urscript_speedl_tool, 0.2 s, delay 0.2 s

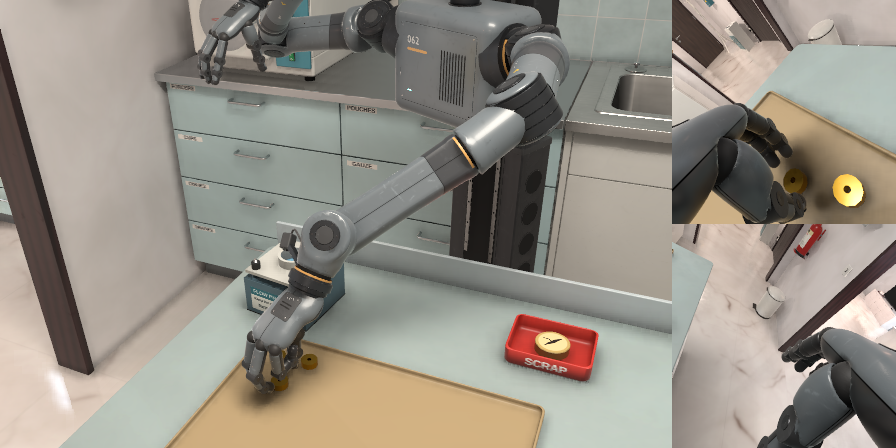R -216 382 1343, -1 100 0, -78 -1 -62, 96, tips 17 -13 122, 29 106 123, 6 107 125, -18 107 121. L -110 673 764, 0 100 1, 69 -1 72, 40, tips 17 -19 124, 26 -75 124, 6 -75 124, -13 -40 66. Base. Camera 1570, -2 49 87, 100 3 0

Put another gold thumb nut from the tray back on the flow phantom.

speedl(in_tool([0.000, 0.000, 0.000, 0.00, 0.00, 0.00]), a=5) # right
rq_move(0) # right
set_thumb([0.000, 0.000, 0.000]) # right
set_index([0.000, 0.000, 0.000]) # right
set_middle([0.000, 0.000, 0.000]) # right
set_ring([0.000, 0.000, 0.000]) # right
speedl(in_tool([-0.002, 0.003, 0.022, 0.00, 0.00, 0.00]), a=5) # left
rq_move(176) # left
set_thumb([0.000, -0.011, 0.000]) # left
set_index([-0.001, 0.016, 0.000]) # left
set_middle([0.000, 0.021, 0.000]) # left
set_ring([0.000, 0.000, 0.005]) # left
set_base([0.000, 0.000, 0.00])
